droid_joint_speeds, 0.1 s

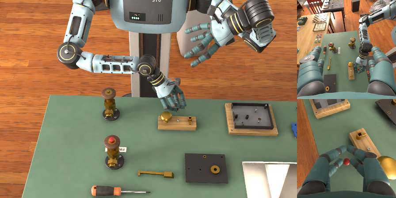R joints 59 17 -84 106 46 -55 111, 402 154 46, 24 62 -74, 93 -36 0, 0, tips 19 -6 132, 19 8 132, -19 16 131, -19 -16 132. L joints 79 45 -30 88 -63 100 -128, 471 166 423, 5 -81 -59, -99 1 -10, 112, tips 19 66 131, 19 -66 131, -19 -66 131, -19 66 131. Torso joints 696. Base. Camera 1310 91 1159, -64 -4 -77, -8 100 1

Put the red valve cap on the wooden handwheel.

[0.22, 0.38, 0.29, 0.51, 0.24, -0.37, 0.27, 1.00, 0.000, 0.011, -0.006, 0.000, -0.011, -0.005, 0.000, -0.010, -0.006, 0.000, 0.011, -0.006, 0.02, -0.01, -0.01, -0.02, 0.00, 0.01, 0.00, 0.00, 0.000, 0.000, 0.000, 0.000, 0.000, 0.000, 0.000, 0.000, 0.000, 0.000, 0.000, 0.000, -0.005, 0.000, 0.000, 0.00]
